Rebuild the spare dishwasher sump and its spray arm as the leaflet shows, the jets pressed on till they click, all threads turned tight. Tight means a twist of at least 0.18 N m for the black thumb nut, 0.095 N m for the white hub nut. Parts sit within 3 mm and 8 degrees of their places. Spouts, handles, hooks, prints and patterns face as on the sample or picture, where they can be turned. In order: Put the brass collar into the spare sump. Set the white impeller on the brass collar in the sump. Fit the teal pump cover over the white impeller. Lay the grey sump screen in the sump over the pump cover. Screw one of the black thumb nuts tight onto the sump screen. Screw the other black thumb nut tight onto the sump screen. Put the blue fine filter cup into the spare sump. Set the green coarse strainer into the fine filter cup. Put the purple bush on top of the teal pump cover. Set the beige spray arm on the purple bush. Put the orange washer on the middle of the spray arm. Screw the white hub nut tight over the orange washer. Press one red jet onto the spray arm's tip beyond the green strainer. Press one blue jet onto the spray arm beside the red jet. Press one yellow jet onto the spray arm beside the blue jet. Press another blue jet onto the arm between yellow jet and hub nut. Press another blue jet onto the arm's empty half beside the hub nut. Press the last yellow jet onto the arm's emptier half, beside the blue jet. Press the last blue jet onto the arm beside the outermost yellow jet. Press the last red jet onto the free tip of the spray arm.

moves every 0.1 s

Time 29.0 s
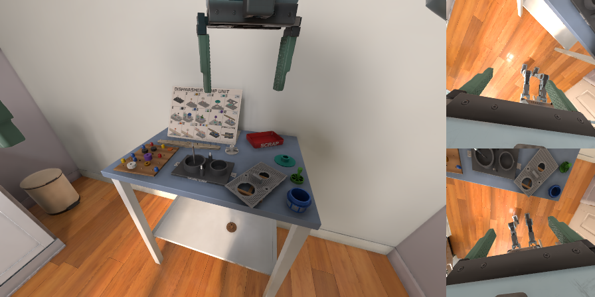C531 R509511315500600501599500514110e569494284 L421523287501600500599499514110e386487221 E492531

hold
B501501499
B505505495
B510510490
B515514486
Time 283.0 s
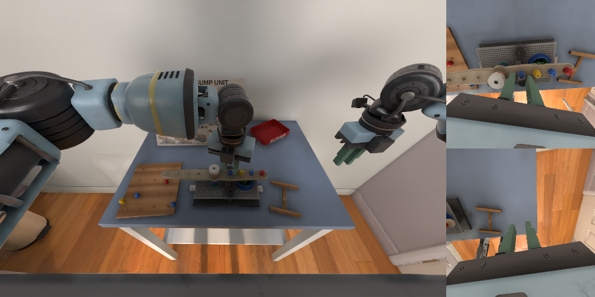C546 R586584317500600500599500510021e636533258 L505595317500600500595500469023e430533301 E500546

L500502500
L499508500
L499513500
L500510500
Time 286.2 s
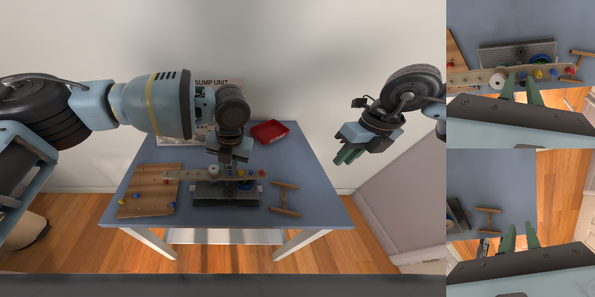C546 R586584317500600500599500510021e636533258 L504593317501600500594499467028e428532300 E500546

L459482495500509501500
L445489494500509501500
L444499493499509500500
L447504494499510500500e452503482
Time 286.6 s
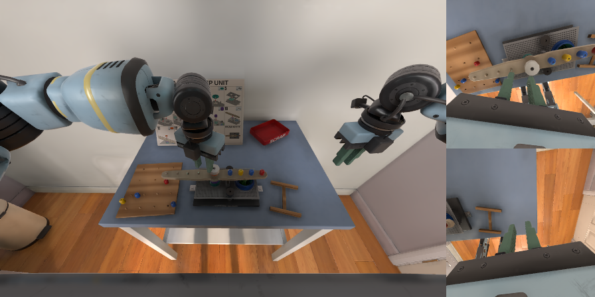C546 R586584317500600500599500510021e636533258 L484589315501600500589499455028e409531296 E500546

L448507494500510501500e454503479
L448509494500509501500e455506476
L447512494499509501500e455510473
L449514495500509500500e459511471
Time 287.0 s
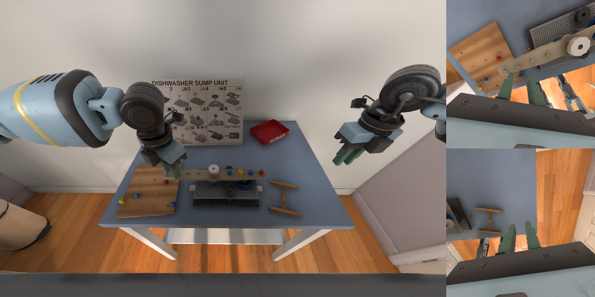C546 R586585317500600501599500510021e636533258 L460593313501600500582500442028e388534285 E500546

L450519495500509500500e462512469
L452521495500510500500
L453523495500510501500
L454524495500509501500
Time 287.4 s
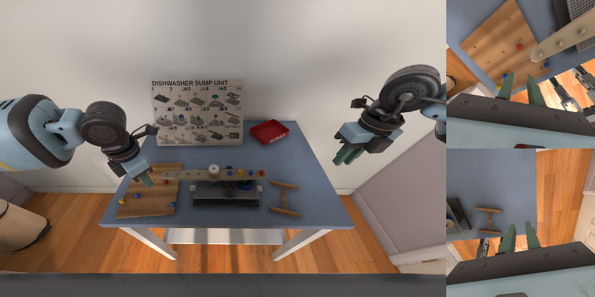C546 R586585317500600500599500510021e636533258 L439602310500600500572500431028e372540271 E500546

L457524496500508500500
L471523497500506500500
L487520499500504500500
L497512500
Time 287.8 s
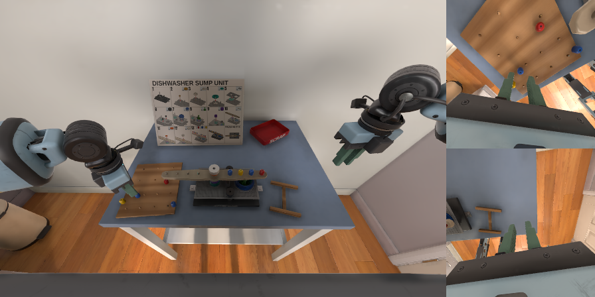C546 R586585317500600500599500510021e636533258 L426612309501600500565500424028e366544262 E500546

hold
hold
hold
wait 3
L500500501
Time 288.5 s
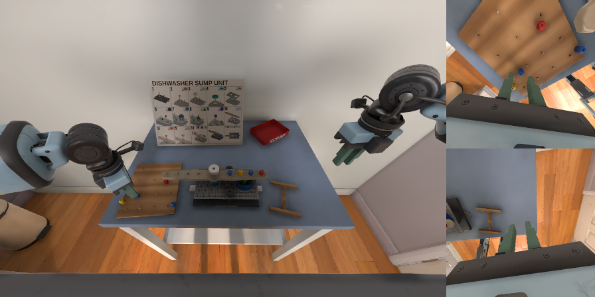C546 R586585317500600500599500510021e636533258 L426613309500600500565500424028e366545262 E500546

hold
hold
hold
L500508500500500501500
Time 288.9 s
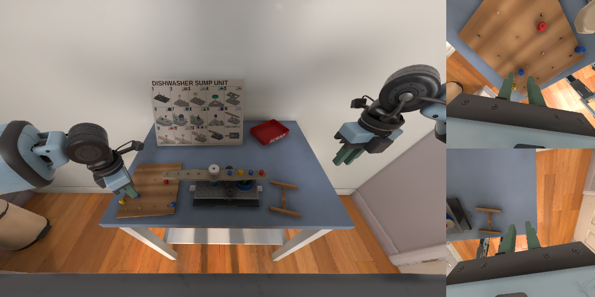C546 R586585317500600500599500510021e636533258 L426613309500600500565500424028e366545262 E500546

L500517500
L500519500e503504504
L500516500e502502503
L500508501
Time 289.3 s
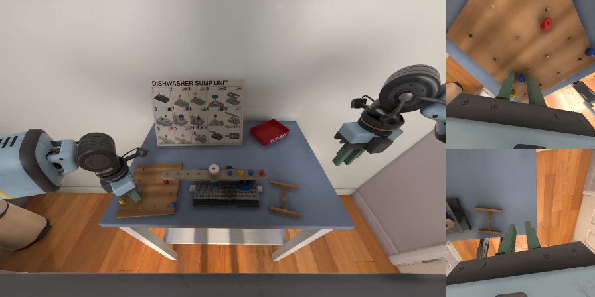C546 R586585317500600500599500510021e636533258 L426620309499600500565500424028e367546263 E500546

L500503500
hold
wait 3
L500500500500500500480
hold
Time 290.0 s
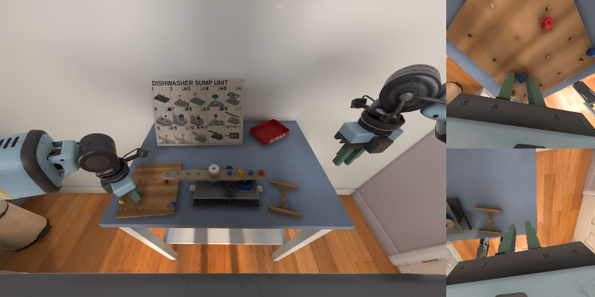C546 R586585317500600500599500510021e636533258 L426620309499600500565500424020e367547263 E500546

hold
hold
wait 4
L504488501500498500500
L510475502500495500500
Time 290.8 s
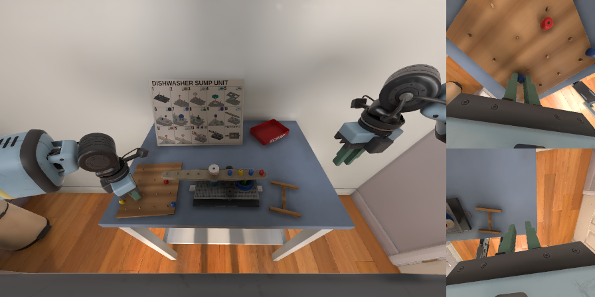C546 R586585317500600500599500510021e636533258 L426620309499600500565500424014e367546264 E500546

L523467503500492500500
L534465505499490500500
L539465506499488501500
L541466506500488500500e527481529
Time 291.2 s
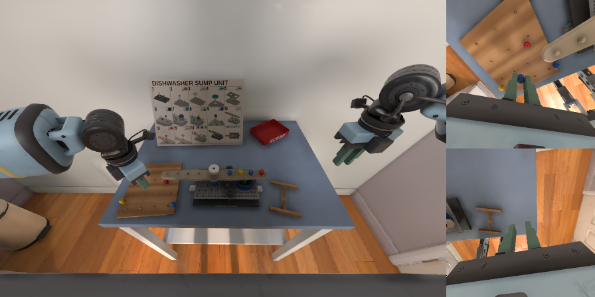C546 R586585317500600500599500510021e636533258 L437606311499600500575500433014e374541273 E500546

L544470506500488500500e531481530
L546476507500488500500e534485530
L550484508500488500500e538490530
L552490508500488500500e543491529
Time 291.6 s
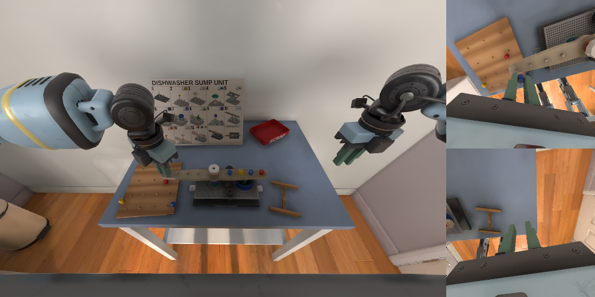C546 R586584317500600500599500510021e636533258 L460593314499600499587500450014e389534286 E500546

L551497508500488500500e544494526
L547501507501489499500
L532507505501492499500
L516512503500495499500
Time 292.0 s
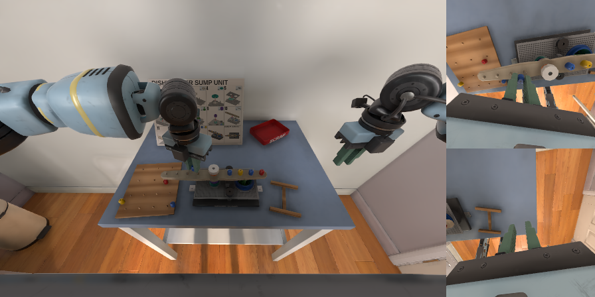C546 R586584317500600500599500510021e635533258 L479593317499600500593501464014e405533295 E500546

L505510501
hold
hold
hold
hold
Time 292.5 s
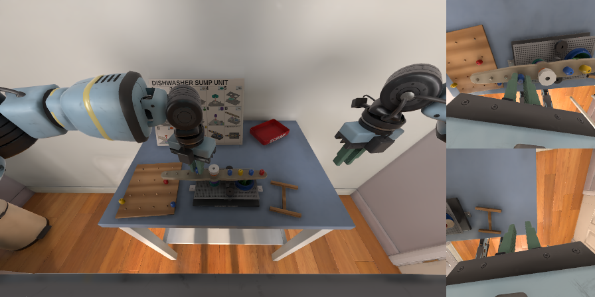C546 R586584317500600500599500510021e636533258 L480595317500600499594500466014e407534295 E500546

hold
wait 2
L500501500501499500500
L500503500
L500505500
